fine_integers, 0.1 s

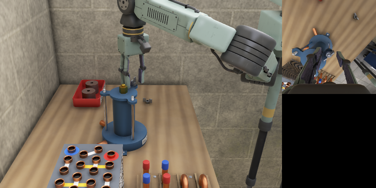R 648 79 190, 0 0 -100, -82 -58 0, 46. Base. Camera 564 933 568, 6 -89 -45, -100 -7 0
64764,7874,18999,-27889,14446,44,4563,0,0,0

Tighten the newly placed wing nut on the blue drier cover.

64778,7886,18995,-30766,6343,46,4566,-10,-18,1
